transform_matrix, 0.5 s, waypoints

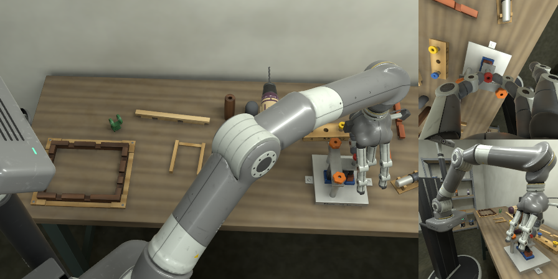R 715 -49 140, -1 -3 -100, -49 -87 3, 14, tips 0 -20 175, 30 94 176, 0 18 177, -30 98 176. Base. Camera -69 -349 1282, 38 43 -82, 74 -67 -1
matrix: 0.869 -0.495 -0.013 0.715 -0.495 -0.869 -0.029 -0.049 0.003 0.031 -1.000 0.140; gripper: 0.014; thumb: 0.000 -0.020 0.175; index: 0.030 0.094 0.176; middle: 0.000 0.018 0.177; ring: -0.030 0.098 0.176
base: 0.000 0.000 0.000

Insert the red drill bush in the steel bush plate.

matrix: 0.869 -0.495 -0.012 0.715 -0.495 -0.868 -0.028 -0.049 0.003 0.031 -1.000 0.127; gripper: 0.000; thumb: 0.000 0.000 0.166; index: 0.030 0.095 0.176; middle: 0.000 -0.014 0.161
